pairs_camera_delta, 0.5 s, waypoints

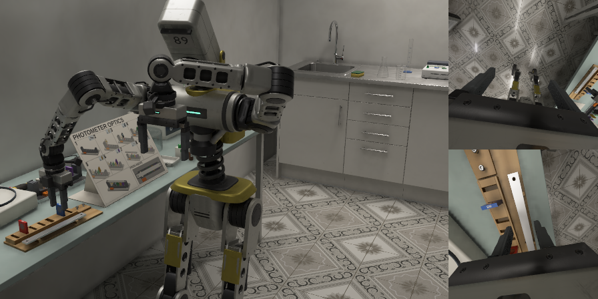R -556 185 1769, 0 95 32, 84 17 -51, 44. L -150 5 1310, 0 95 32, -89 -15 44, 110. Base. Camera 1639, 0 -95 -32

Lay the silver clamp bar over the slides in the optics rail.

R: position x=+0 y=+68 z=+22 rotation rx=-0.1 ry=-0.1 rz=+0.1 | L: position x=+0 y=+0 z=+0 | base forward=+0 left=+0 turn_left=+0.0
